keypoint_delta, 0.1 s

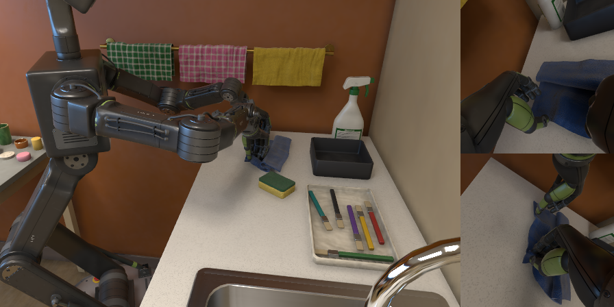R 74 556 1054, 0 100 1, 43 -1 90, 0, tips 18 44 123, 21 59 127, 4 52 125, -12 48 122, -27 49 109. L 110 536 1185, 3 100 2, -88 4 -48, 41, tips 15 -19 124, 21 -75 125, 4 -75 126, -13 -76 122, -28 -78 109. Base. Camera 1483, 0 46 89, 100 0 0

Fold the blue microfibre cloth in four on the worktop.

R500504500500500498500500498t503532481i499475488m501491495r500500500l500500500 L499500498495500500504499502t500500500i500500500m500500500r500500500l500500500 B500500500
